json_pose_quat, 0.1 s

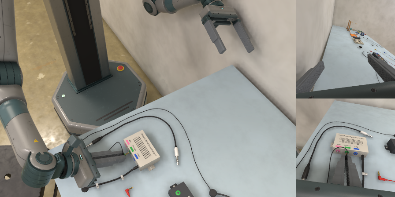R 694 -225 20, 6 80 -60, 100 -7 0, 6. L 649 267 179, 94 -24 -25, -14 -92 36, 128. Camera 1048 -370 832, -49 34 -80, 57 82 1
{"right": {"position": [0.694, -0.225, 0.020], "rotation": [0.303, -0.655, -0.609, -0.329], "gripper": 0.006}, "left": {"position": [0.649, 0.267, 0.179], "rotation": [0.190, 0.788, 0.049, 0.584], "gripper": 0.128}}

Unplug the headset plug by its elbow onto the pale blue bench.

{"right": {"position": [0.692, -0.242, 0.020], "rotation": [0.273, -0.672, -0.623, -0.293], "gripper": 0.000}, "left": {"position": [0.649, 0.266, 0.179], "rotation": [0.189, 0.788, 0.050, 0.584]}}
